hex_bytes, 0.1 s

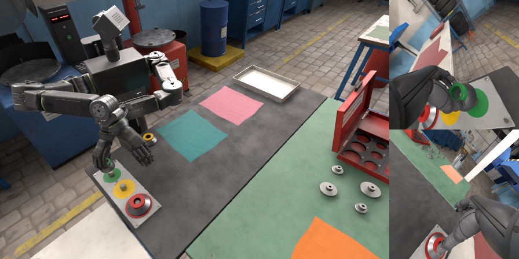R -215 599 506, 1 100 0, 80 0 -60, 81, tips 13 -10 103, 18 89 104, 3 90 105, -11 90 102, -24 88 86. L -410 732 580, 0 100 0, 45 0 90, 36, tips 13 -15 104, 18 -64 105, 3 -63 106, -10 -57 102, -23 -58 92. Base. Camera 1659, -3 69 72, 100 4 0

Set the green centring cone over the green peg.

8008008008008008000008008008008008008008008008008008008008008008007FF7FD86F800800800BDB800800800800800800800800800800800800800800800800800800
